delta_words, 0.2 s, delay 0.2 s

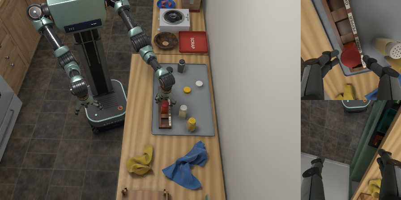R -374 1264 764, 0 100 0, 95 0 31, 126, tips 0 -75 146, 12 74 147, -12 74 147. L 78 1329 853, -1 100 1, 93 1 -36, 58, tips 0 38 145, 12 -37 147, -12 -36 146. Base. Camera 2309, -1 83 55, 100 1 0

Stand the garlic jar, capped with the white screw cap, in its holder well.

R right 0 L right 5 up 26 away 7 ccw 3 open 1t500500500i500499500m500500500 B500500500
